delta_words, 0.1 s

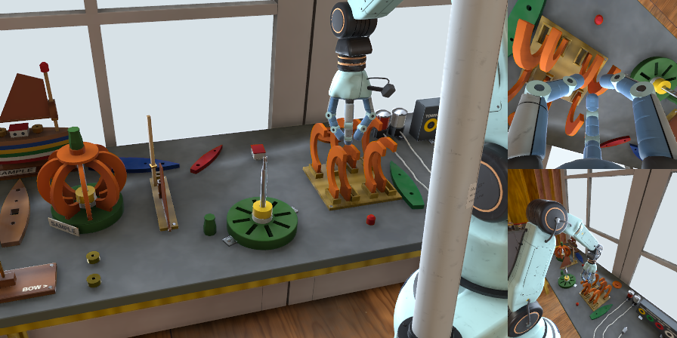R 228 566 1001, 6 98 -20, -95 0 -31, 25, tips 0 -21 147, 17 10 147, -18 10 147. Base. Camera 737, 2 55 83, 100 -3 0

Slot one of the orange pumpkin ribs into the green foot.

R right 1 down 7 near 1 open 1t500500500i501501500m499501500 B500500500
